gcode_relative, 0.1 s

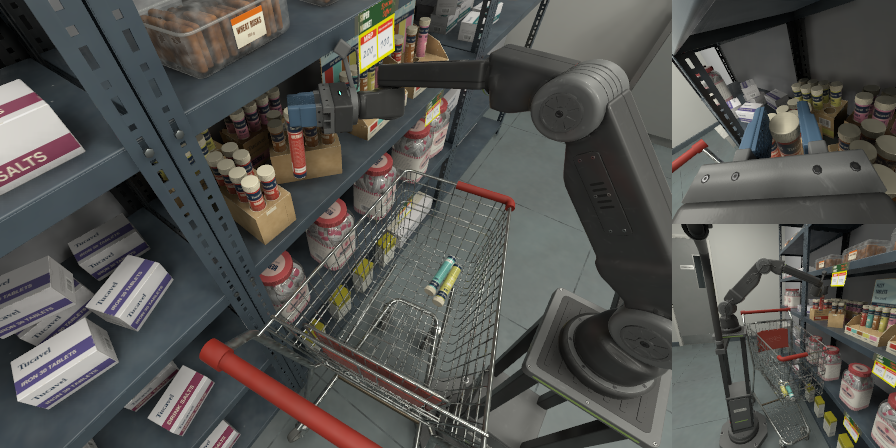R 638 15 1156, 70 72 5, 72 -69 -6, 32. Camera 215 395 1505, 42 -47 -78, -79 -62 -5

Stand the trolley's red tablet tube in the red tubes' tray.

G91 G1 X7.5 Y8.6 Z2.9 A2.7 B-1.0 C-1.4 S0.2
